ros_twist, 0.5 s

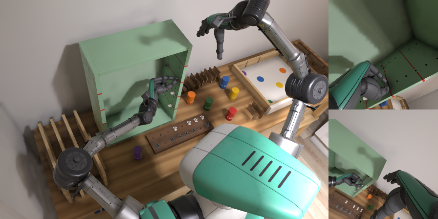R 467 -169 557, 0 0 -100, 100 0 0, 96, tips 15 -12 123, 21 106 124, 4 106 125, -13 107 122, -28 104 102. L 563 -115 301, 5 -100 2, -100 -5 5, 1, tips 15 -35 125, 16 -58 126, 6 -44 69, -10 -41 61, -21 -40 55. Base. Camera -32 327 1126, 47 -34 -81, -46 -88 10

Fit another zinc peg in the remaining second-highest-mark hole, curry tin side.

right_twist: {linear: {x: 0.000, y: 0.000, z: 0.000}, angular: {x: 0.00, y: 0.00, z: 0.00}}
right_gripper: {position: 0.096}
right_thumb: {thumb_x: 0.000, thumb_y: 0.000, thumb_z: 0.000}
right_index: {index_x: 0.000, index_y: 0.000, index_z: 0.000}
right_middle: {middle_x: 0.000, middle_y: 0.000, middle_z: 0.000}
right_ring: {ring_x: 0.000, ring_y: 0.000, ring_z: 0.000}
right_little: {little_x: 0.000, little_y: 0.000, little_z: 0.000}
left_twist: {linear: {x: 0.001, y: -0.002, z: 0.000}, angular: {x: 0.00, y: 0.00, z: 0.00}}
left_gripper: {position: 0.000}
left_thumb: {thumb_x: 0.000, thumb_y: 0.000, thumb_z: 0.000}
left_index: {index_x: 0.000, index_y: 0.000, index_z: 0.000}
left_middle: {middle_x: 0.000, middle_y: 0.000, middle_z: 0.000}
left_ring: {ring_x: 0.000, ring_y: 0.000, ring_z: 0.000}
left_little: {little_x: 0.000, little_y: 0.000, little_z: 0.000}
cmd_vel: {linear: {x: 0.000, y: 0.000}, angular: {z: 0.000}}
